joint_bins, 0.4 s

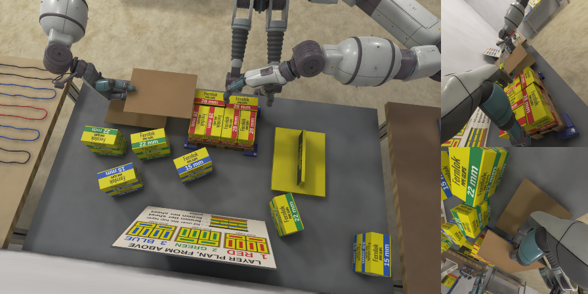R joints 128 100 -104 102 142 -80 84, 516 -487 151, 5 100 2, 1 2 -100, 0, tips 21 46 152, 29 66 154, 6 65 154. L joints 121 47 -87 135 72 -43 4, 533 -64 162, 25 -20 -95, -3 98 -22, 119, tips 22 21 148, 29 -137 150, 6 -136 151. Torso joints 311. Camera 1075 -135 1037, -38 -2 -93, -6 100 1

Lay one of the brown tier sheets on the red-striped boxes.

128 121 130 151 125 151 148 0 128 128 128 128 128 128 128 128 128 130 126 130 116 100 103 184 255 128 128 128 128 128 128 128 128 128 128
